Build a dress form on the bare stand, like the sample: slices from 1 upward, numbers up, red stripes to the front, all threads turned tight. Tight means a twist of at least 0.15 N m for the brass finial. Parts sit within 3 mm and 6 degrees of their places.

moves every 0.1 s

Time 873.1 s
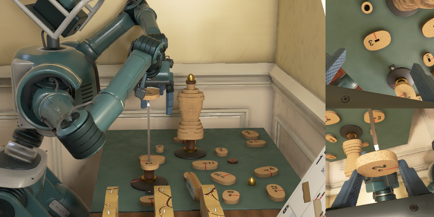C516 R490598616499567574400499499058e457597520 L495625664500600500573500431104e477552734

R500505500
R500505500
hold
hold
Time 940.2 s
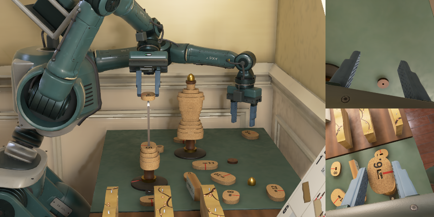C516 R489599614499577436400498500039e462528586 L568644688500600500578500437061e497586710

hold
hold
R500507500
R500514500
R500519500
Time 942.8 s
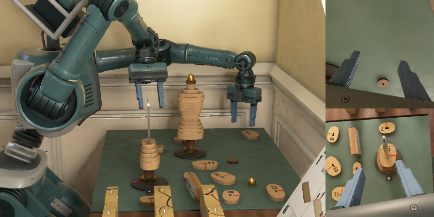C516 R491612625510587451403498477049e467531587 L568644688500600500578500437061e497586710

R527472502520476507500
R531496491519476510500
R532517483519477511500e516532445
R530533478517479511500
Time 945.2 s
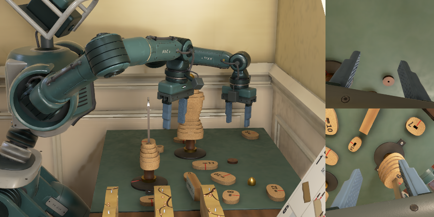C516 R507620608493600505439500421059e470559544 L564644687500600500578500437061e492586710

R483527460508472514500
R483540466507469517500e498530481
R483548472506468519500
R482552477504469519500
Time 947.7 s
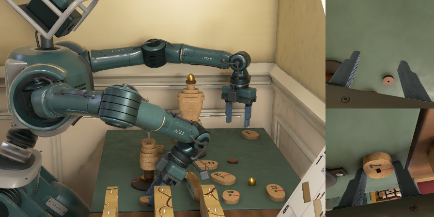C516 R491665583442582494512501401043e477587538 L564644687500600500578500437061e492586710

hold
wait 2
R500493500
R499486501
R498477506500501500500
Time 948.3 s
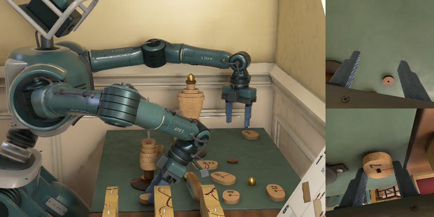C516 R490663583442582494512501401042e476586537 L564644687500600500578500437061e492586710

R497470511500503501500
R493459515500512501500
R489451517500522500500
R487447516500529500500
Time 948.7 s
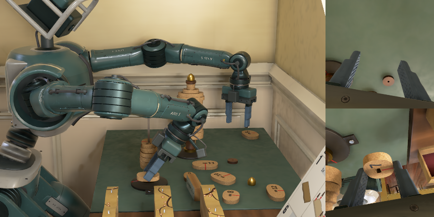C516 R488646589442582503496501400042e472581534 L564644687500600500578500437061e492586710

R487447515500532501500
R487448513500534501500
R488450512500535501500e465492480
R490452512500535500500e465494482
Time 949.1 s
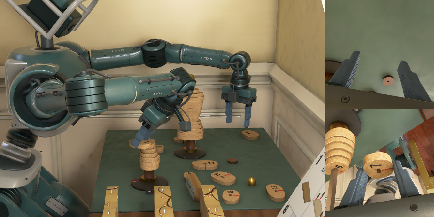C516 R482625595450581529451501413042e458577525 L564644687500600500578500437061e492586710

R492453512500535500500e467498484
R495455513500535501500e472500487
R497456515500535501500e477498491
R503459520500535501500e484493496
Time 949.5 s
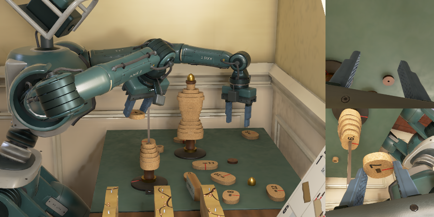C516 R480608599467581548418500442042e446576520 L564643687500600500578500437061e492586710

R508463525500534500500e492487501
R517472533501533500500e502480508
R523484537501530500500e509475513
R519500528500519501500
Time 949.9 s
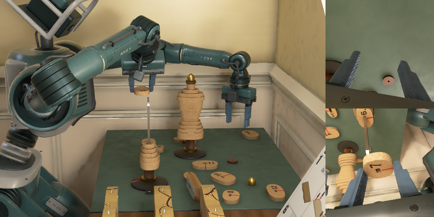C516 R486594613495581558400499491042e446568523 L564644687500600500578500437061e492586710

R511510515500508500500
R505512505
R502507501
hold
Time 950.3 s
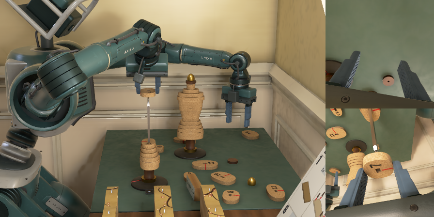C516 R489597617499581558400499499042e448566524 L564644687500600500578500437061e492586710

hold
hold
R500501500
R500503500
R500504500
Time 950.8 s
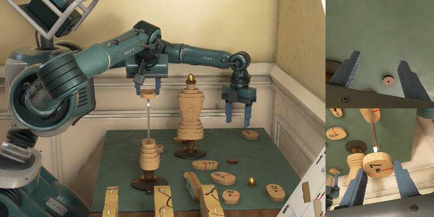C516 R489598617499581558400499499042e448566524 L564644687500600500578500437061e492586710

R500504500
R500504500
R500504500
R500503500
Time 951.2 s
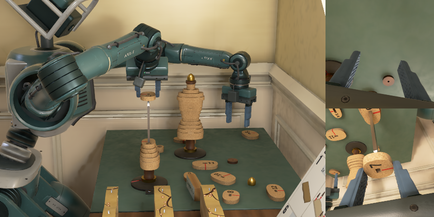C516 R489600617499581558400499499042e448567524 L564644687500600500578500437061e492586710

hold
hold
hold
R500507500
R500513500
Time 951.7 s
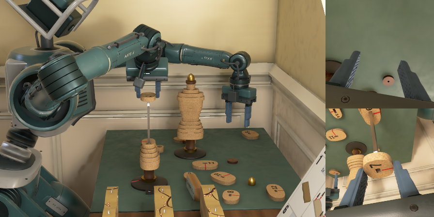C516 R489600617499581558400499499042e448568524 L564644687500600500578500437061e492586710

R500518500
R500520500
R500528499
R500537500e501510497
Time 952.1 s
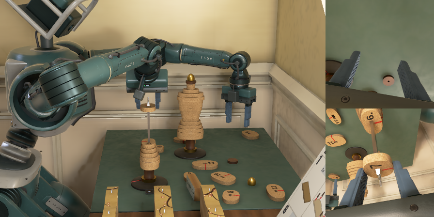C516 R489610617499581558400499499043e449571523 L564644687500600500578500437061e492586710

R500543500e502509498
R500544500
R500537500
R500528500
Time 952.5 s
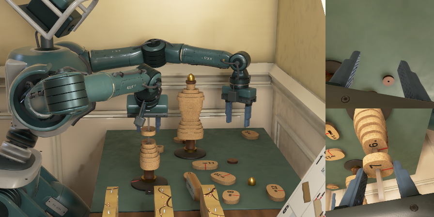C516 R489625617499581558400499499043e450575522 L564644687500600500578500437061e492586710

R500517500e503510498
R500510500500501500517e502509498
Re501505499
R500501500500500500500
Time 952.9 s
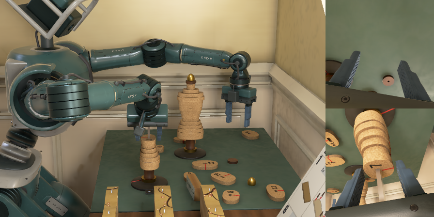C516 R489632617499581558400499500051e451578521 L564644687500600500578500437061e492586710

hold
hold
hold
R501492495498500500500
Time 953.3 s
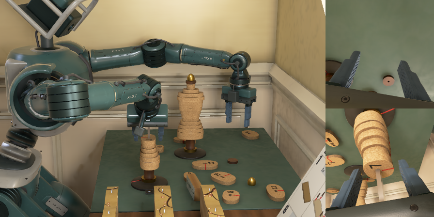C516 R489632616499582558400499499060e451579521 L564644687500600500578500437061e492586710

R503485489496501500500
R510483480490502500500
R519488473484502500500
R528496472480502500500
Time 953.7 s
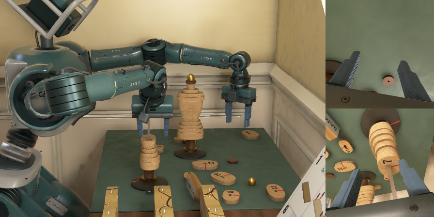C516 R493626609500588547400499501060e451575522 L564644687500600500578500437061e492586710

R533504474479503500504
R536511479478503501500e528474527
R537516483478503501500e532475533
R538519486478503501500e535479537
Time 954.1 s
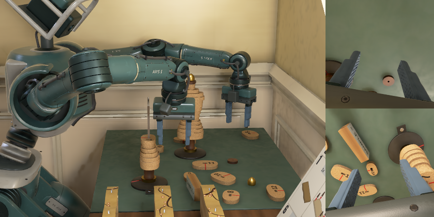C516 R509631599499599514400498506064e462566532 L564644687500600500578500437061e492586710

R537520488478503501500e536487539
R537522489478503501500e538498539
R536523491478503501500e537506540
R536524492478503501500e536510544
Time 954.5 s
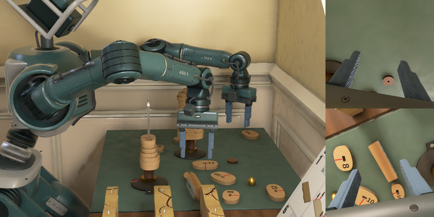C516 R524640595496598483401498511064e477564548 L564644687500600500578500437061e492586710

R536524492478502501500e535518544
R537525492479502502500e533525545
R536527491479503502500e530534544
R533529490479503502500e525537545
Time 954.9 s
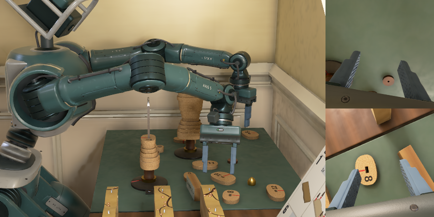C516 R539651591491588454401498516064e491574567 L564644687500600500578500437061e492586710

R529528490481502502500
R520524492485501502500
R510519494490500501500
R503511497
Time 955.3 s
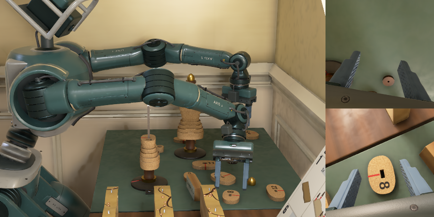C516 R546661588487578438402498518064e497586582 L564644687500600500578500437061e492586710

hold
R501501500500500500500
R500500500
hold
R500501500
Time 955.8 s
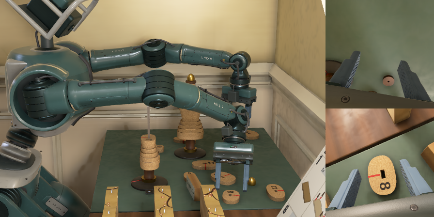C516 R546661588487577438402498518064e497587583 L564644687500600500578500437061e492586710

R500506499
R500512498
R500512499
R500509500
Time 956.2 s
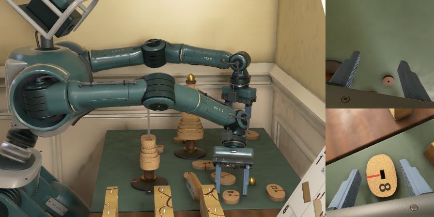C516 R546665587487577438402498518064e498590583 L564644687500600500578500437061e492586710

R500505500
R500502500
hold
R500500500500500500479
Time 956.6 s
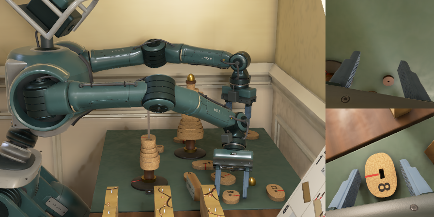C516 R546666587487577438402498518064e498591583 L564644687500600500578500437061e492586710

Re500504497
hold
R500501500
hold
hold
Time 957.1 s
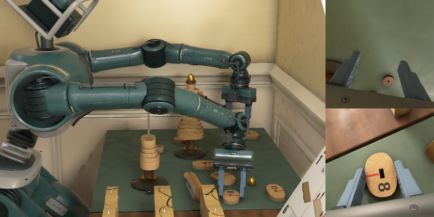C516 R546666587487577438402498518047e498592582 L564644687500600500578500437061e492586710

hold
R500493500500499500500
R500483500500496500500
R500468501500485499500
R500457503500474500500
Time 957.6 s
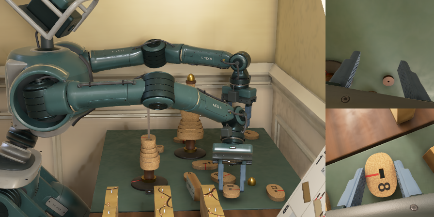C516 R546659588494578437400499509047e497586579 L564644687500600500578500437061e492586710

R499451505501466500500
R498453507501463500500
R496456508501461501500e477461468
R494458509500460501500
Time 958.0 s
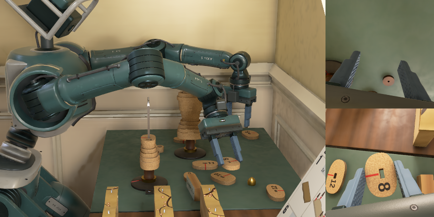C516 R546640590526579444410500457047e489569566 L564644687500600500578500437061e492586710

R492461510500460501500
R490465512501461501500
R488466513501461501500e469487462
R487468513500461500500e467492462
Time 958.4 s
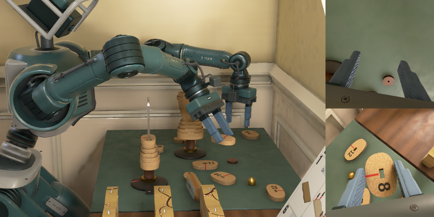C516 R542624595552579468448501415047e476560550 L564644687500600500578500437061e492586710

R485470513500461500500e468499463
R483473513500462501500e469506464
R482475513500462501500e471510468
R481477514500463500500e474513472
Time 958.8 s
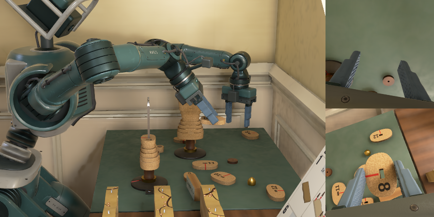C516 R535612600561579502501501400047e463562536 L564644687500600500578500437061e492586710

R480479514500464500500e478514476
R479480514500465500500e481514480
R477482513500465499500e484514484
R476483513500465499500
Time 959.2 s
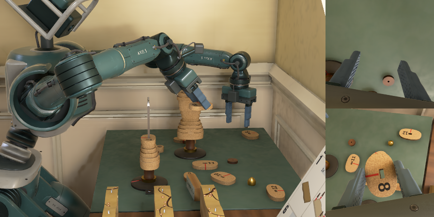C516 R527604606555578529544502410047e455567527 L564644687500600500578500437061e492586710

R474484514500465500500
R472486514501464500500
R468487514501463500500
R465488514501463499500
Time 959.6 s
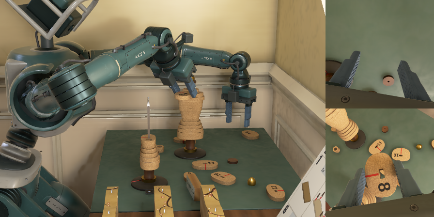C516 R516598611535577553582502443047e453573524 L564644687500600500578500437061e492586710

R462492513500463499500e503504500
R461497511500464500500e504502501
R468501507501473500500e503502501
R479504503501483500500
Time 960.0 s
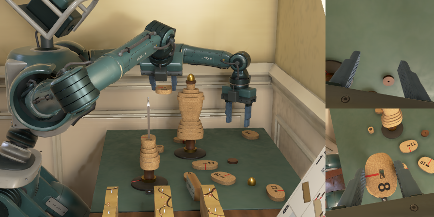C516 R499595617503576565600501495047e454574524 L564644687500600500578500437061e492586710

R490504500500492500500
hold
hold
R489501500
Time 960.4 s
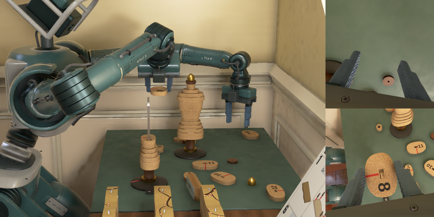C516 R497596617498576565600501502047e454575524 L564644687500600500578500437061e492586710

R479503499
R479505499
R486505499500499500500
R493504499
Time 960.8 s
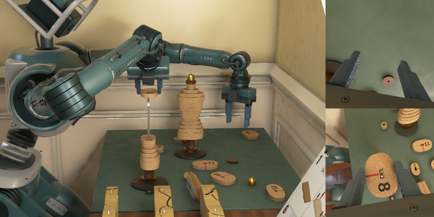C516 R489597616498576565600501502047e450577521 L564644687500600500578500437061e492586710

hold
hold
hold
R500501501
R500503500
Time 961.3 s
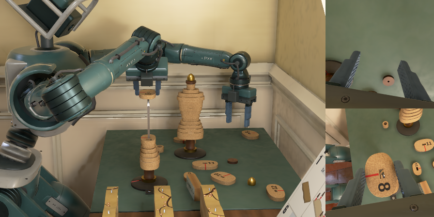C516 R489598616498576565600501502047e450577521 L564644687500600500578500437061e492586710

R500504500
R500505500
hold
R500502500
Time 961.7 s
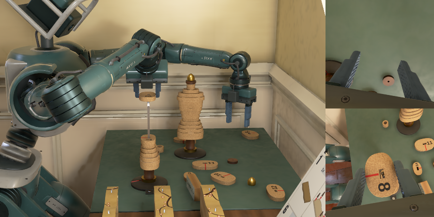C516 R489600616498576565600501502047e450578521 L564644687500600500578500437061e492586710

hold
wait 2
R500506500
R500512500
R500516500
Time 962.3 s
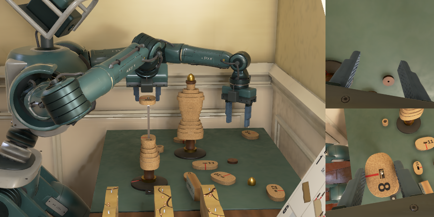C516 R489603616498576565600501502047e450579521 L564644687500600500578500437061e492586710

R500518500
R500525500
R500533499e496507497
R500539499
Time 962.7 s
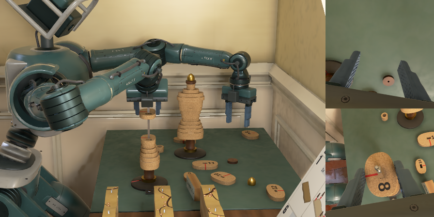C516 R489614617498576565600501502047e449582520 L564644687500600500578500437061e492586710

R500540499
R500535499
R500525500
R500516500
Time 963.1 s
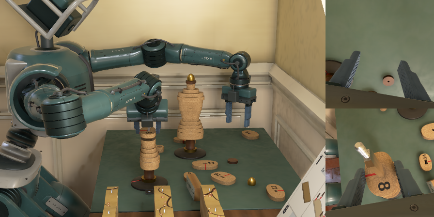C516 R489627617498576565600501502047e449586519 L564644687500600500578500437061e492586710

R500509500499500500517
hold
R500501500
hold
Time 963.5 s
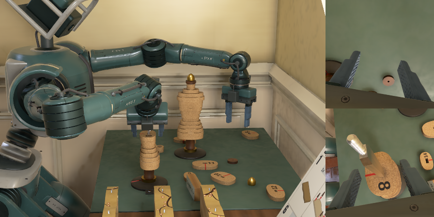C516 R489629616498577564600501502064e449587519 L564644687500600500578500437061e492586710

hold
hold
R500492495 L508497514503506497519
R502485489498500500500 L517496529506512494531
R512482482493500500500 L522503541508518491500
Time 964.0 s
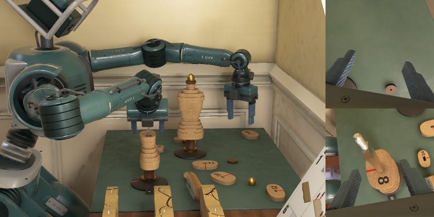C516 R489625613498578563600501502064e447587518 L568643695506600505570500429081e492586710

R523485477487500500500 L523515544510521489500
R535490479484500500500e522480513 L522523546510522487500
R543496483482500499500e531475521 L520526544509521486500
R549501487481500499500e537475527 L518527544507519486500
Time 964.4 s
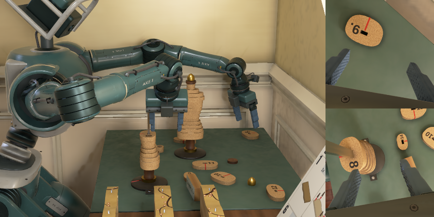C516 R505622605498590543600501502064e456579523 L577652713527595514545500411092e491588722

R552504491480500499500e540477533 L517527541506517487500
R553507494480500499500e541479538 L513521531504512491500
R554508496481500499500e540482543 L508515518502506494500
R555507496482500499500 L504507508501502497500
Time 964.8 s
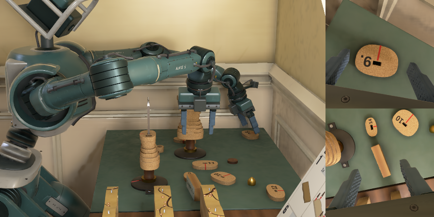C516 R526624602498598518600502502064e472571538 L582660725540591513531500405092e488592731

R553506496483500499500
R542504496487500499500
R528503496492500499500
R515502497496500499500
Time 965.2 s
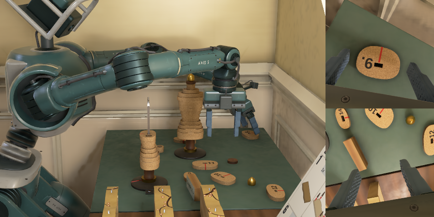C516 R542625601498600502600502502064e483569553 L582660725540591514531500405092e488593732

hold
hold
hold
hold
Le501497498
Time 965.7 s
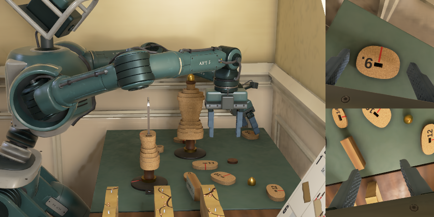C516 R542626601498600501600501502064e484569555 L582660725540591514531500405092e488593732

hold
hold
R500500500
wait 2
L500506500
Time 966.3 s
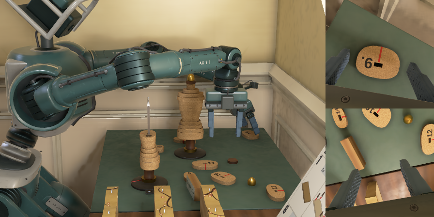C516 R542625601499600501600501502064e484569555 L582660725540591514531500405092e489592731

L500512499
L500514499
L500510500
L500506500
